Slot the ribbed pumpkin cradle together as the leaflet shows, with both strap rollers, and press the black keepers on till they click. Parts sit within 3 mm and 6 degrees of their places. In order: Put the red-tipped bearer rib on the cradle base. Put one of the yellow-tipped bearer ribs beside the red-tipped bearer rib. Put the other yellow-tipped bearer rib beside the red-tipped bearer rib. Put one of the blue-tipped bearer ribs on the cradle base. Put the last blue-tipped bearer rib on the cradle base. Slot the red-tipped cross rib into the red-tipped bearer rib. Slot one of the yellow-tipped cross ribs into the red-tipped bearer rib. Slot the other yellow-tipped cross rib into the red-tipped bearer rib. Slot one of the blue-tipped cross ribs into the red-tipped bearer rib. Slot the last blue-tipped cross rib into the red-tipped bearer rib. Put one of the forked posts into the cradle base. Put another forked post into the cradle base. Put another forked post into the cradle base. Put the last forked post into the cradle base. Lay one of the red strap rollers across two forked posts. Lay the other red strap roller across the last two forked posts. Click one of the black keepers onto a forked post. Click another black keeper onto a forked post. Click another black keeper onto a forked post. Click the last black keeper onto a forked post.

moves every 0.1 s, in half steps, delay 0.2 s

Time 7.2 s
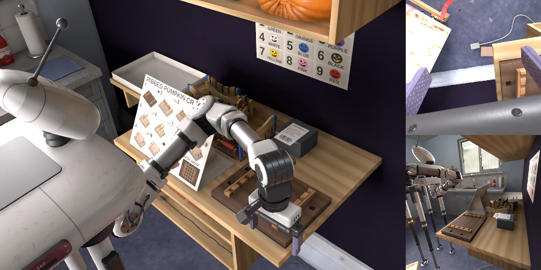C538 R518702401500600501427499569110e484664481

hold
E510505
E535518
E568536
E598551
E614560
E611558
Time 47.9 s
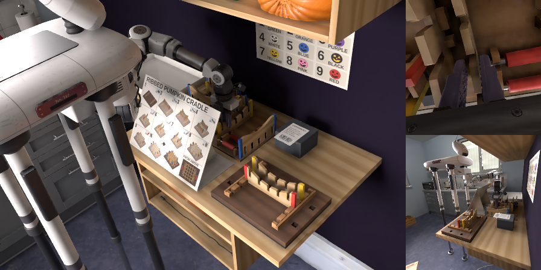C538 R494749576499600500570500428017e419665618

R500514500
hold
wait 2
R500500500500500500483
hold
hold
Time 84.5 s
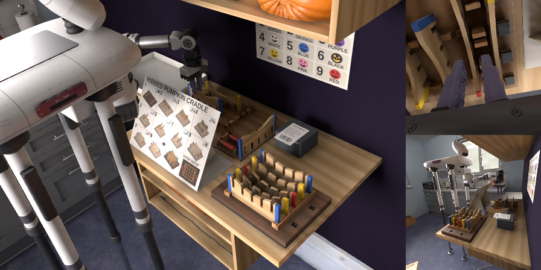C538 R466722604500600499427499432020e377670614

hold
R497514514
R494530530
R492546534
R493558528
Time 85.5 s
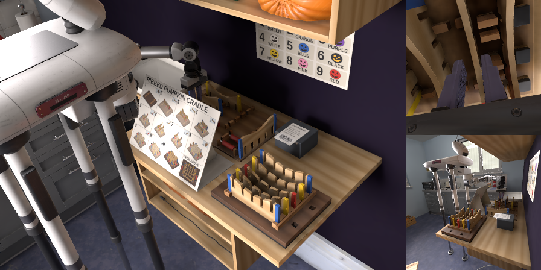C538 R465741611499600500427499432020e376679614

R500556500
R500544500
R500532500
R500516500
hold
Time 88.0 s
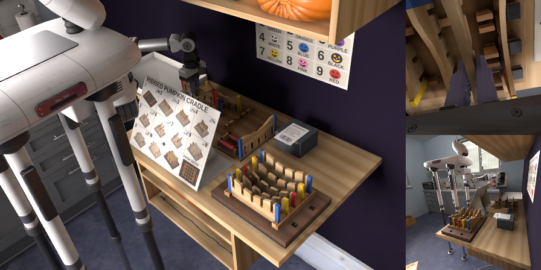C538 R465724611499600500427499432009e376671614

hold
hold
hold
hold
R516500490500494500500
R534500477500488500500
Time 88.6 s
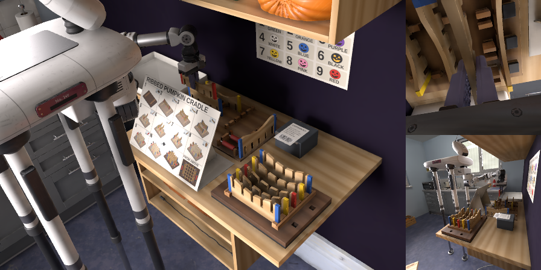C538 R465721611499600500427499432009e376669613

R556500459500482500500
R571500446500476500500
R581502440500472500500
R587502438501472498500
R587500438499472497500
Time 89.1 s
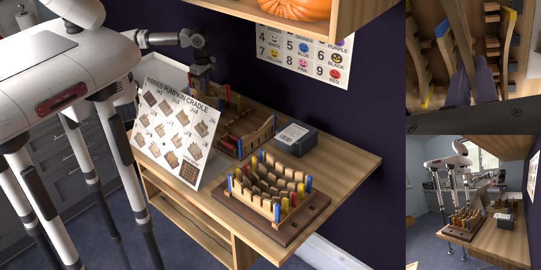C538 R480721600498600500441499419009e393666618

R588500436499472497500
R588502436500472500500
R586502435500472500500
R586502435499470497500
R586500435499470497500
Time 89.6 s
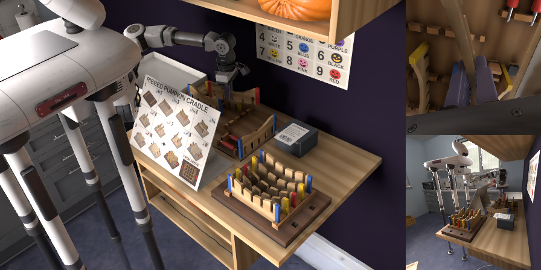C538 R503721583498600500464500407009e421662617

R581500431500470500500e599500471
R573502425500470500500
R562502415501468498500
R551500407501466498500
R536500402501466498500
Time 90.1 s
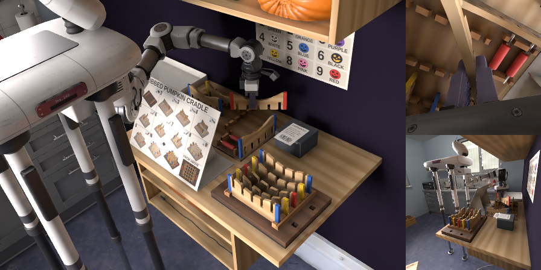C538 R524722564499600500492500400009e447660609

R522500397498468499500
R506500394498470499500
R495502393500470500500
R488502394500470500500
R485502394500470500500
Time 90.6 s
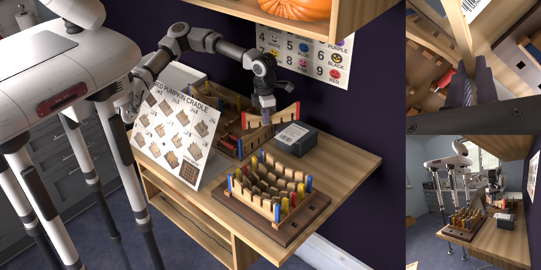C538 R529722536499600501522501402009e463657597

R485500394500472500500
R486500393498472499500
R486500393498470499500
R485502394500470500500
R486502397500472500500
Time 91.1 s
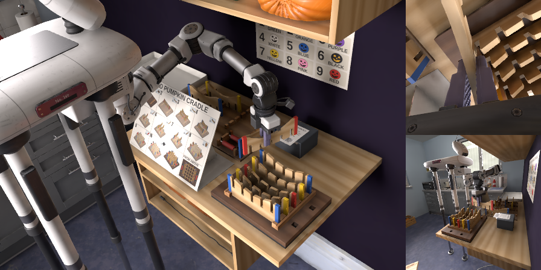C538 R525723508500600501547501412009e476653582

R487500404498474499500e539502435
R489500419498478499500e537524447
R491500433500482500500e533530456
R495502453500488500500
R495500469500492500500
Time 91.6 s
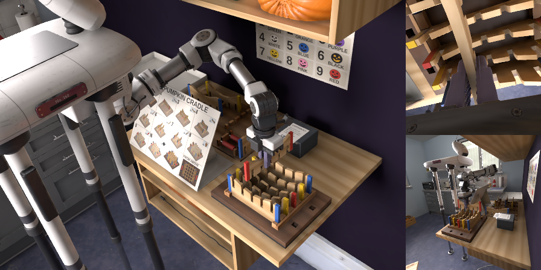C538 R523723485500600501566501425009e487656566

R498500486
hold
R500500500
hold
R500502500
R500518500
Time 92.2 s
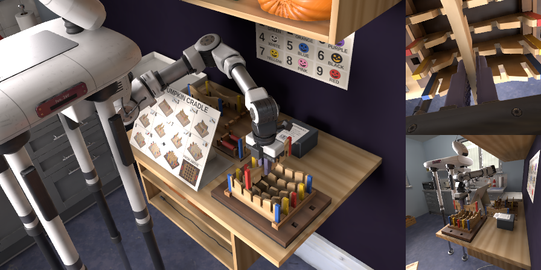C538 R522723480500600501568501427009e488656563

R500536500
R500548500
R500552500
R500550500
R500546500
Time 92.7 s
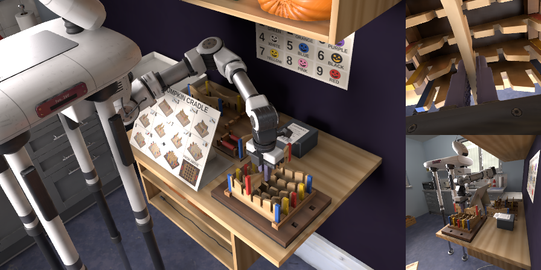C538 R522733480500600501568501427009e490660563

R500540500
R498532499
R500528500
R500528500
R500528500
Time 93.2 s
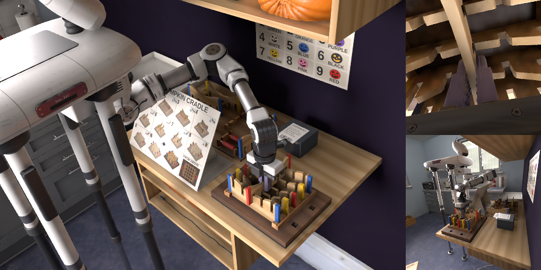C538 R522743480500600501568501427009e491665562

R500526500
R500524500
R500520500
R502512501
hold
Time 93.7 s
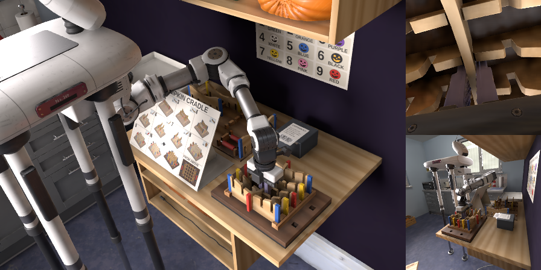C538 R522749480500600501568501427009e492668562

hold
hold
R500502500500500500512
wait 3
R500500500
hold
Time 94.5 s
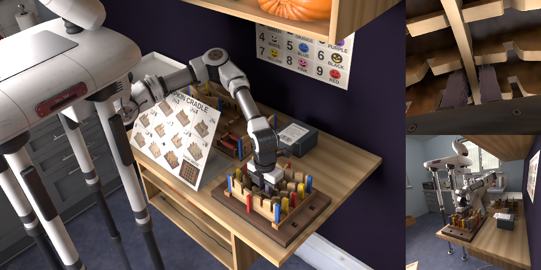C538 R522750480500600501568501427020e492669562

R500496500
R500480500
R500458500
R500430500
R499410502
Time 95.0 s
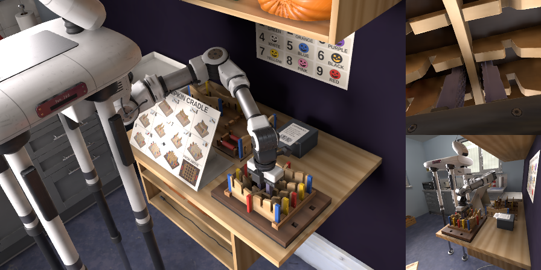C538 R522746480500600501568501427021e491667562

R500398509500502500500
R497402523500508500500
R497430556499518502500
R495462587499526502500
R493488604502530501500
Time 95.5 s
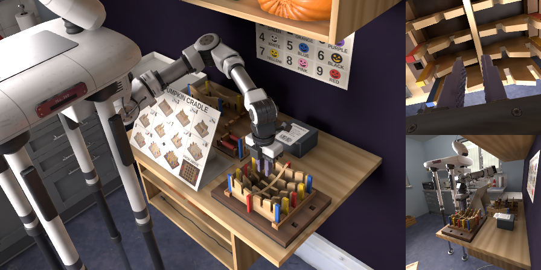C538 R522722486500600500563500423021e486655568

R493498608502532501500
R492502610500532500500e443516583
R492502610500532500500e440520580
R492502610500532500500
R493500608500532500500
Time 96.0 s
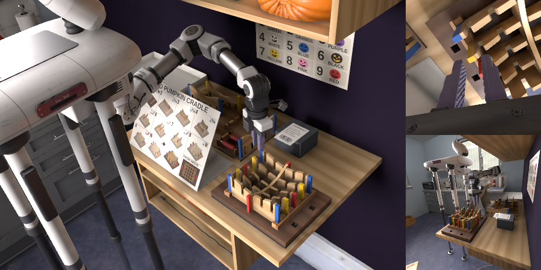C538 R520721512500600500541500409021e474656586

R491500607502534501500
R489502608502534501500
R489502608500532500500
R486500609500532500500
R480500608502532501500
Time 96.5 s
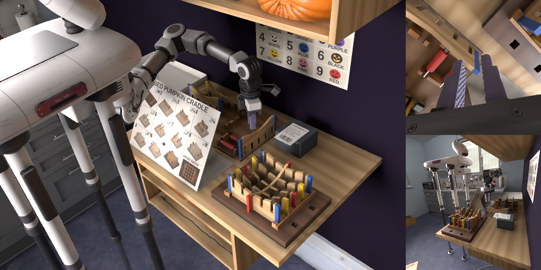C538 R517721543499600500509500400021e452661606

R476502606502532501500
R474502606500534500500
R473500605500534500500
R468500605500532500500
R466500604502532501500e428520520
